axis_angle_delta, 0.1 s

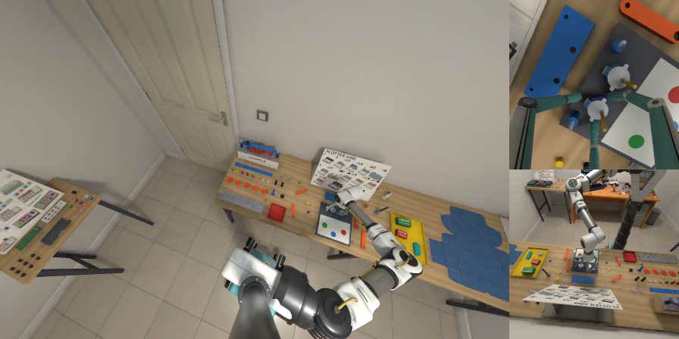R 596 -289 832, 0 0 -100, -99 -16 0, 53, tips 0 -33 199, 28 16 199, -29 17 199. Base. Camera 37 22 1995, 44 24 -87, 47 -88 -1

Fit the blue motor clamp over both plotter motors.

position: -0.1 0.0 1.2; gripper: 5.3; thumb: 0.0 0.0 0.0; index: -0.1 0.1 0.0; middle: 0.0 0.1 0.0
base: 0.0 0.0 0.0
